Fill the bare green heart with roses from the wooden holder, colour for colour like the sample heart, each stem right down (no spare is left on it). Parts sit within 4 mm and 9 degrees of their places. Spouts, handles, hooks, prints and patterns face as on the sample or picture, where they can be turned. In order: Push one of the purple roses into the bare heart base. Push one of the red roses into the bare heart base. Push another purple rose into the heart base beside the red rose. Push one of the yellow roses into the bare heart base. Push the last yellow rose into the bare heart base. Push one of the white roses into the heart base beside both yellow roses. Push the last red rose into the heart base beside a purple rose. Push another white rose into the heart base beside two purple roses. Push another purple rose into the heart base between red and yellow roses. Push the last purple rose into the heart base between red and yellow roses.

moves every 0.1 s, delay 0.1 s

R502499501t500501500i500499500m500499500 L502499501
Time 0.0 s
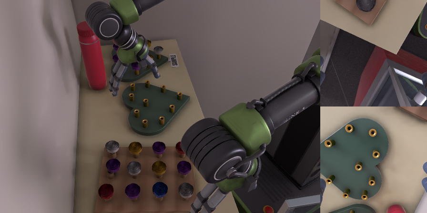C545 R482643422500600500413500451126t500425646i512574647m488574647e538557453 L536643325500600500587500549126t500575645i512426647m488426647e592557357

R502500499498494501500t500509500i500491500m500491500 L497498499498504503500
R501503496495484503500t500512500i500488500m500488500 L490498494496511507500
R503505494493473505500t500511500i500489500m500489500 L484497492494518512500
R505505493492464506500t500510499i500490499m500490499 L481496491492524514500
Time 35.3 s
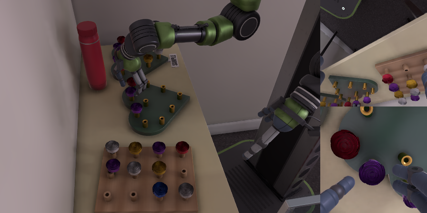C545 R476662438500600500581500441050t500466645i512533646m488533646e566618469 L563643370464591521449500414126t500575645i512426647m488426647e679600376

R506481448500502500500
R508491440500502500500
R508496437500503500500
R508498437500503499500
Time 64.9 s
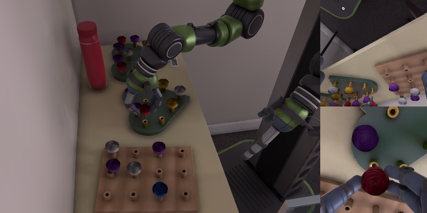C545 R489660409500600500591500541028t500478645i512522646m488523647e570618471 L563643370464591521449500414126t500575645i512426647m488426647e679600376

hold
hold
Rt500504499i500495499m500497499
hold
R500499500
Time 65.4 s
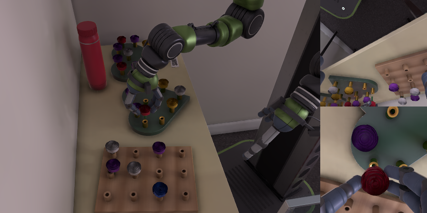C545 R489660408500600500591500541027t500478645i512522646m488522646e570618471 L563643370464591521449500414126t500575645i512426647m488426647e679600376

Ri500496499
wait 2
R500503500
R500508501
R500514501
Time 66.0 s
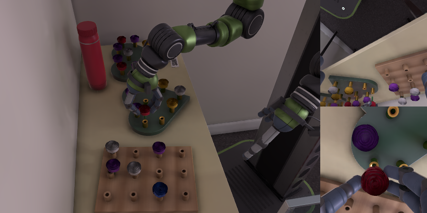C545 R489660408500600500591500541027t500478645i512522646m488522646e570618471 L563643370464591521449500414126t500575645i512426647m488426647e679600376

R501518501
R501520501
R501520500
R500514500
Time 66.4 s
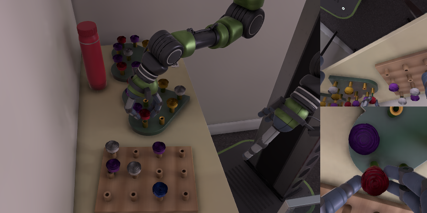C545 R489666408500600500591500541027t500478645i512522646m488522646e570618471 L563643370464591521449500414126t500575645i512426647m488426647e679600376

hold
hold
hold
Rt500502500i500498500m500499500
Rt500499500i500500501m500500501
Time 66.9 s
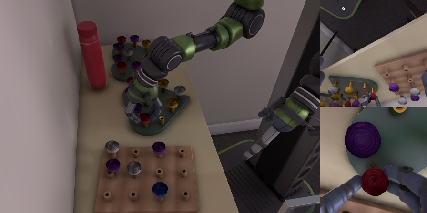C545 R488669408500600500591500541027t500478645i512521646m488522646e570618471 L563643370464591521449500414126t500575645i512426647m488426647e679600376

Rt500498500i500502500m500502500
Rt500497500i500503500m500503500
R501500501t500496500i500504500m500504500
Rt500492500i500508500m500508500
Rt500491500i500509500m500508500
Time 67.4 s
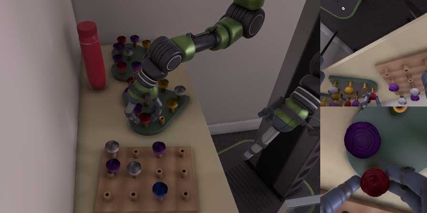C545 R488669408500600500591500541032t500475645i512524646m488525646e570618471 L563643370464591521449500414126t500575645i512426647m488426647e679600376

hold
Rm500504500
hold
R500495500
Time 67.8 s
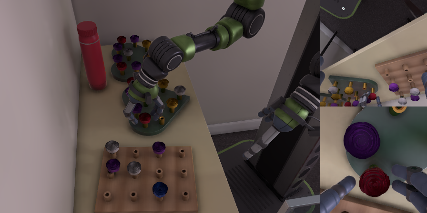C545 R489669408500600500591500541049t500467645i512533646m488532647e570618471 L563643370464591521449500414126t500575645i512426647m488426647e679600376

R500487500
R499476496
R499467488500499500500
R497468474
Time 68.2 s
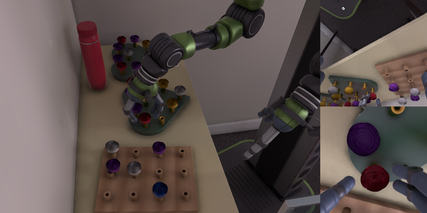C545 R488666408500600500591500541050t500466645i512533646m488533646e570618471 L563643370464591521449500414126t500575645i512426647m488426647e679600376

R496476458500498500500
R494485446500497500500
R493493441500496500500
R493497440500496499500
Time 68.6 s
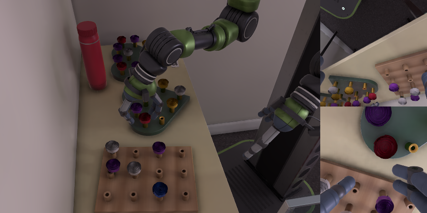C545 R487657396499600500590500543050t500466645i512533646m488533646e562618463 L563643370464591521449500414126t500575645i512426647m488426647e679600376

R494500440499496500500
R494504442499496500500
R494510446
R495515457499498500500
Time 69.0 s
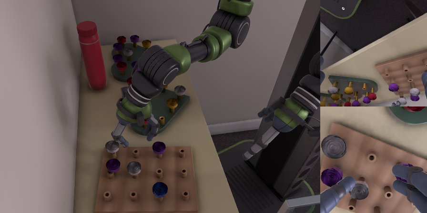C545 R485657374500600501588500547050t500466645i512533646m488533646e553614449 L563643370464591521449500414126t500575645i512426647m488426647e679600376

R497518472
R499515487
R501509496
hold
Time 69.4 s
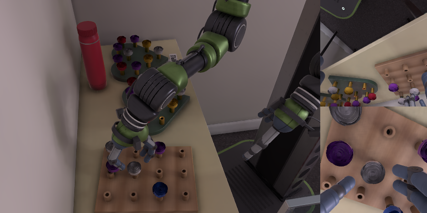C545 R483662362500600501587500549050t500466645i512533646m488533646e548611441 L563643370464591521449500414126t500575645i512426647m488426647e679600376

hold
hold
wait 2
R500499501
hold
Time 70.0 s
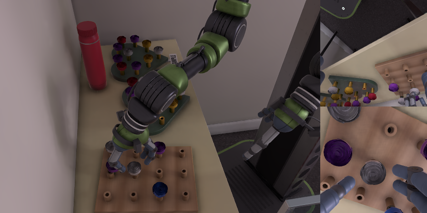C545 R483663362500600500587500549050t500466645i512533646m488533646e549611441 L563643370464591521449500414126t500575645i512426647m488426647e679600376

hold
R500507502t500508500i500492500m500492500
R500514502t500511500i500488500m500488500
R500517502t500511500i500488500m500488500
R500514501t500501500i500498500m500498500
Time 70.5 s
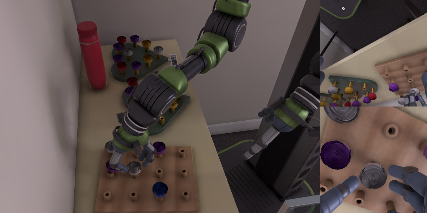C545 R483666362500600500587500549034t500474645i512525647m488525647e549611441 L563643370464591521449500414126t500575645i512426647m488426647e679600376

R501509501t500504499i500497499m500497499
Rt500505499
Ri500496499m500496499
R501498501
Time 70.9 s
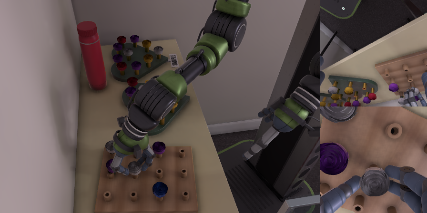C545 R483670362500600500587500549030t500476645i512523646m488523646e549611441 L563643370464591521449500414126t500575645i512426647m488426647e679600376

R501490501m500496499
R501480501t500504499
R501468506
R502462514500501500500
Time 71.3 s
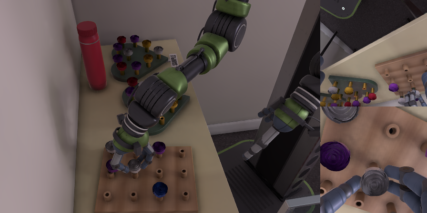C545 R483666362500600500587500549029t500477645i512522646m488522646e549611441 L563643370464591521449500414126t500575645i512426647m488426647e679600376

R503464530500503500500t500504499i500497499
R504471546500505500500
R504481559500507500500
R505489565500509500500
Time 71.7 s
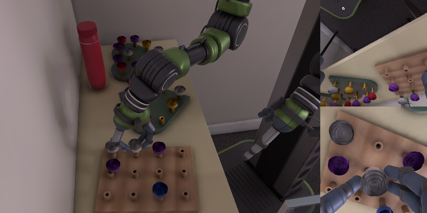C545 R484654373500600499589501545028t500477645i512522646m488522646e551613447 L563643370464591522449500414126t500575645i512426647m488426647e679600376

R506495566501510500500
R506498566501511500500
R506499566501511500500
R506500566501511499500
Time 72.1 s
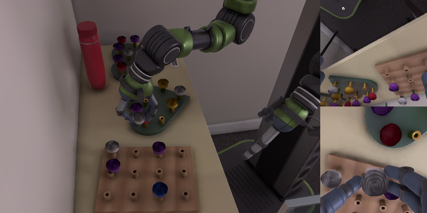C545 R486652396500600500594501534028t500478645i512522646m488522646e560617460 L563643370464591521449500414126t500575645i512426647m488426647e679600376

R506501566500511500500
R506503565500510500500
R506508562501509500500
R505512556501507500500
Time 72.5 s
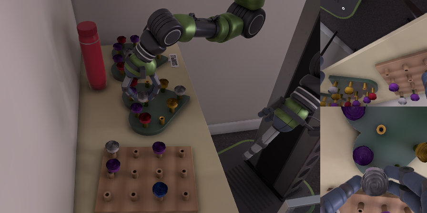C545 R487653419500600499598500522027t500478645i512522646m488522646e571618472 L563643370464591521449500414126t500575645i512426647m488426647e679600376

R504517541501505500500
R502519525
R501514511
hold
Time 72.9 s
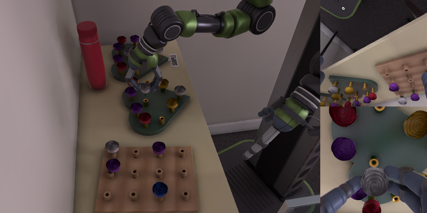C545 R488659433500600500599500516027t500478645i512522646m488522646e580617476 L563643370463591521449500414126t500575645i512426647m488426647e679600376

R500502501
Ri500497500
hold
Rt500504499m500497500
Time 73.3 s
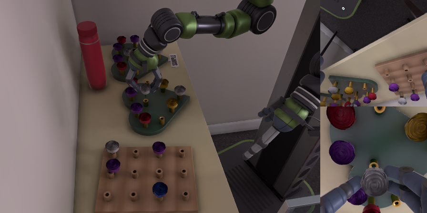C545 R488660433500600500599500516027t500478645i512522646m488522646e581617477 L563643370464591521449500414126t500575645i512426647m488426647e679600376

R500503500
R499508500
R499514500i500496499m500496499
R500519500t500504499
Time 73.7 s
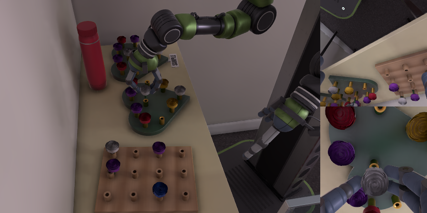C545 R488661433500600500599500516027t500478645i512522646m488522646e581617477 L563643370464591521449500414126t500575645i512426647m488426647e679600376

R501520501
R501520501
R501513501
R501507500
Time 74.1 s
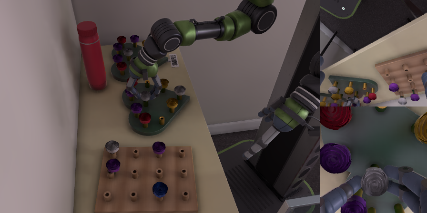C545 R488668433500600500599500516027t500478645i512521646m488522646e581617477 L563643370464591521449500414126t500575645i512426647m488426647e679600376

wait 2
Rt500503499i500498499m500498499
Rt500501500i500499500m500499500
Rt500499500i500501500m500501500
Rt500498500i500502500m500502500
Rt500496500i500504500m500504500
Rt500496500i500505500m500505500
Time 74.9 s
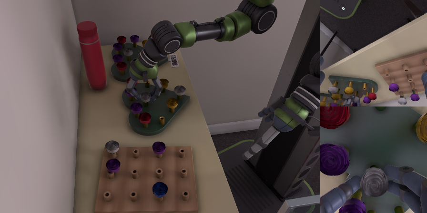C545 R488669433500600500599500516029t500476645i512522646m488523646e581617477 L563643370464591521449500414126t500575645i512426647m488426647e679600376

Rt500491500i500510500m500509500
Rm500508500
Rt500494500
hold
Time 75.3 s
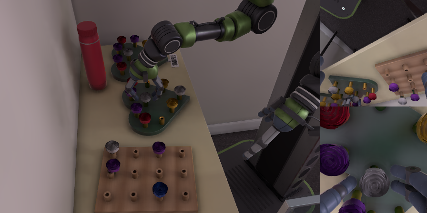C545 R488669433500600500599500516046t500468645i512531646m488531646e581617477 L563643370464591521449500414126t500575645i512426647m488426647e679600376

R500498501
R500490501
R500481499
R497471491500501500500
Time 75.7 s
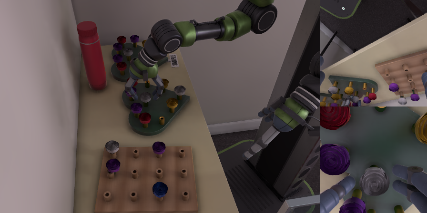C545 R488668433500600500599500516049t500467645i512533646m488533646e581617477 L563643370464591521449500414126t500575645i512426647m488426647e679600376

R494466480500502500500
R489471464500504500500
R486481451500506500500
R484490442500508500500
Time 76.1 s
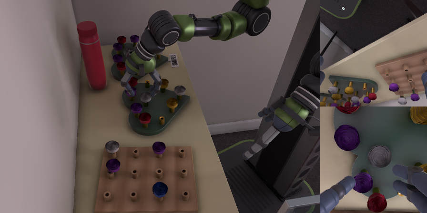C545 R486657425500600500599500513049t500466645i512533646m488533646e576618475 L564643370463591521449500414126t500575645i512426647m488426647e679600376

R483495439500509500500
R482498439500510500500
R482499440499511500500
R483499440499511500500
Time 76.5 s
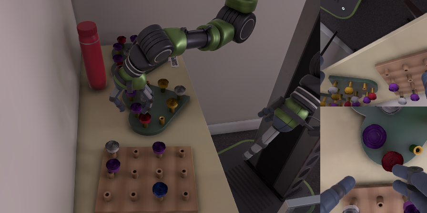C545 R480656404500600501600500502049t500466645i512533646m488533646e561617463 L563643370464591521449500414126t500575645i512426647m488426647e679600376

R483499439499511500500
R483500439500510500500
R483502440500509500500
R484507444500508500500
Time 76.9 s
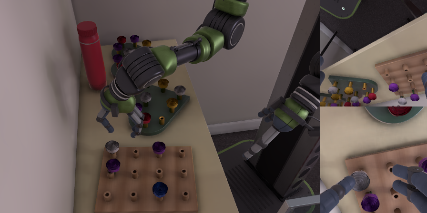C545 R473656382500600501599500489049t500466645i512533646m488533646e548613447 L563643370464591521449500414126t500575645i512426647m488426647e679600376

R486512450499506500500
R491516464499504501500
R495517479
R499513492
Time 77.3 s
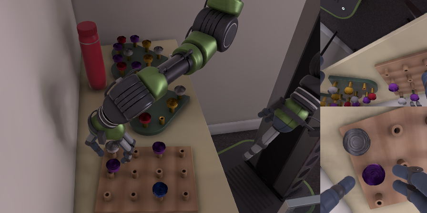C545 R469661366500600501598500482049t500466645i512533646m488533646e539604432 L563643370464591521449500414126t500575645i512426647m488426647e679600376

R500506498
hold
hold
hold
R500507502t500507500i500492500m500492500
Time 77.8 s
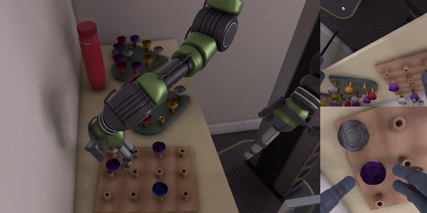C545 R469663364500600500598500481049t500466645i512533646m488533646e538603430 L563643370464591521449500414126t500575645i512426647m488426647e679600376

R500514502t500511500i500489500m500489500
R500518502t500511500i500489500m500489500
R500514501t500501500i500499500m500499500
R500509501t500503499i500497499m500497499
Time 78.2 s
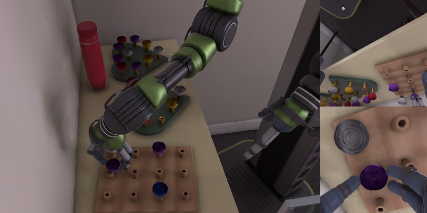C545 R468668364500600500598500482031t500476645i512524646m488524646e538603429 L563643370464591521449500414126t500575645i512426647m488426647e679600376

Rt500504499
Rt500505499i500496499m500496499
R500498501m500497500
R501490501
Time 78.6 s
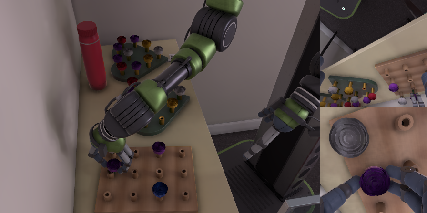C545 R468670364500600500598500482030t500477645i512524646m488523646e538603429 L563643370464591521449500414126t500575645i512426647m488426647e679600376

R501480501i500496500
R503469504500501500500
R507463510m500497499
R517464524500503499500
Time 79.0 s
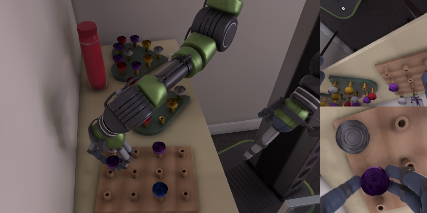C545 R468664365499600500598501481029t500477645i512523646m488523646e539603430 L563643370464591521449500414126t500575645i512426647m488426647e679600376

R527470537500505499500
R534480548500507500500
R537488552500508500500
R539495554501509500500t500504499
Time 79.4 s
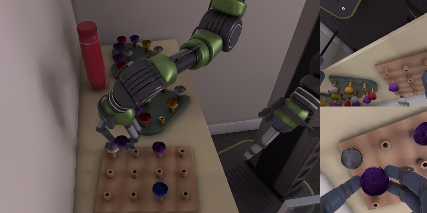C545 R476653375500600500597500476028t500477645i512522646m488522646e545609439 L563643370464591522449500414126t500575645i512426647m488426647e679600376

R539499554501510499500
R539501554501510499500i500497499m500497500
R538503554500510499500
R536508551500509500500
